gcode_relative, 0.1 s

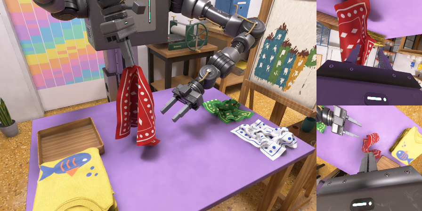R 452 -134 1138, 18 18 -97, 70 -71 0, 2. L 495 -17 940, 18 -88 -44, 98 21 -2, 52. Base. Camera 1003 -319 1335, -76 39 -52, 45 89 0

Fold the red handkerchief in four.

T1 G91 G1 X0.0 Y0.0 Z0.0 A0.0 B0.0 C0.0 S5.6
T2 G91 G1 X0.4 Y-3.5 Z-2.3 A-1.2 B-0.6 C-0.6 S51.6
